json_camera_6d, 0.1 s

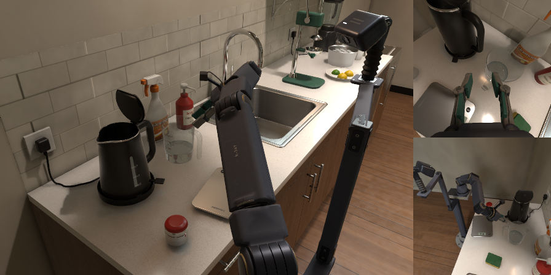R -30 -60 1056, -71 60 37, -7 -58 81, 40. Camera 684, 1 -86 -51
{"arm": {"position": [-0.030, -0.060, 1.056], "rotation": [-0.699, -0.551, -0.456, -0.068, -0.584, 0.809], "gripper": 0.040}}

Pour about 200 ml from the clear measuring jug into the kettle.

{"arm": {"position": [-0.038, -0.056, 1.078], "rotation": [-0.673, -0.605, -0.425, -0.021, -0.559, 0.829], "gripper": 0.040}}
